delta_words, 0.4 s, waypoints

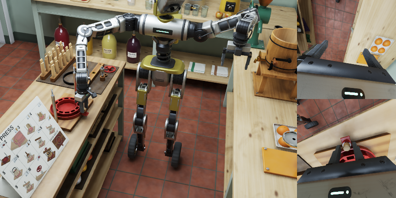R -310 1206 1495, 0 100 0, -36 0 -93, 36. L 486 846 1455, 0 100 0, 98 0 -22, 110. Base. Camera 1273, 3 60 80, 100 -5 0

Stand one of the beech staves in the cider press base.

R up 146 L right 0 B500500500
